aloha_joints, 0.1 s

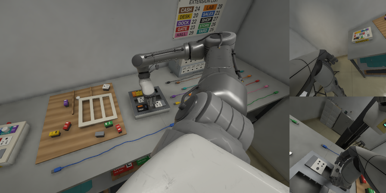R joints 24 89 -39 115 116 -89 -114, 375 -468 94, 3 -2 -100, -80 60 -3, 40, tips 14 23 134, 26 78 135, 7 79 135, -11 46 61. L joints 36 138 -59 133 103 -20 18, 406 561 310, 0 0 -100, -100 0 0, 104, tips 9 10 133, 25 -112 135, 6 -113 135, -11 -113 131. Torso joints 782. Base. Head -52 46. Camera 102 -64 641, 42 -55 -72, -79 -61 0
[0.620, 2.401, -1.036, 2.316, 1.798, -0.342, 0.316, 1.00, 0.009, 0.010, 0.133, 0.025, -0.112, 0.135, 0.006, -0.113, 0.135, -0.011, -0.113, 0.131, 0.418, 1.549, -0.679, 2.012, 2.021, -1.550, -1.998, 0.38, 0.014, 0.023, 0.134, 0.026, 0.078, 0.135, 0.007, 0.079, 0.135, -0.011, 0.046, 0.061, 0.782, 0.000, 0.000, 0.000, -0.916, 0.801]

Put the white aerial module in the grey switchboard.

[0.620, 2.401, -1.036, 2.316, 1.798, -0.341, 0.316, 1.00, 0.009, 0.010, 0.133, 0.025, -0.112, 0.135, 0.006, -0.113, 0.135, -0.011, -0.113, 0.131, 0.381, 1.564, -0.682, 2.064, 1.950, -1.472, -1.983, 0.24, 0.015, 0.050, 0.127, 0.024, 0.066, 0.133, 0.007, 0.066, 0.131, -0.011, 0.046, 0.060, 0.782, 0.000, 0.000, 0.000, -0.914, 0.801]
